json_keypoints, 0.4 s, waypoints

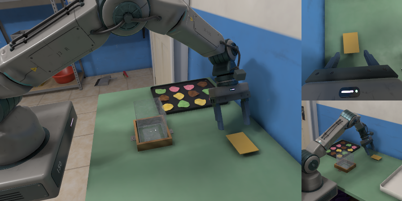R 695 -33 51, 1 -52 -86, -100 0 -1, 76. Base. Camera 389 -451 451, 11 84 -53, 98 -18 -9
{"arm": {"points": [694.5, 28.6, 153.4, 743.2, -33.5, 51.0, 647.2, -33.4, 50.4]}, "base": [0.0, 0.0, 0.000]}

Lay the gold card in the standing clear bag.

{"arm": {"points": [695.2, 11.2, 124.4, 744.4, -50.5, 22.1, 648.4, -51.1, 21.3]}}
